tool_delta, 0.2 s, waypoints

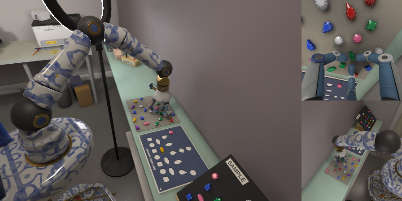R 61 611 701, 0 100 -1, 99 1 12, 23, tips 0 -19 132, 17 10 133, -17 9 132. Base. Camera 1467, 1 60 80, 100 -1 0

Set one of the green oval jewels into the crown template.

R500500509500500500499t500501500i500499500m500500500 B500500500
